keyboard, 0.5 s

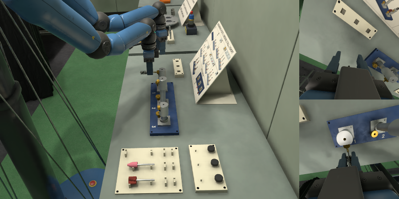R -28 583 1080, 0 100 0, -2 0 -100, 17. L 30 565 1288, 0 100 0, 37 0 -93, 52. Base. Camera 707, -3 57 82, 100 5 0

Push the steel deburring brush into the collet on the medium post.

R> d1 s1 z15
